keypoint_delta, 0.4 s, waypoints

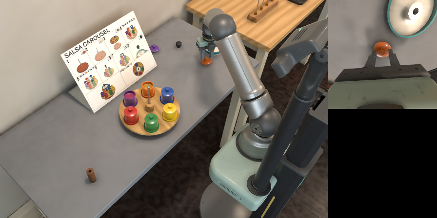R 223 1167 1285, 0 100 0, 96 0 29, 36. Base. Camera 1203, 0 78 63, 100 0 0

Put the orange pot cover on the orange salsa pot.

R500506499500501502500501502 B500500500
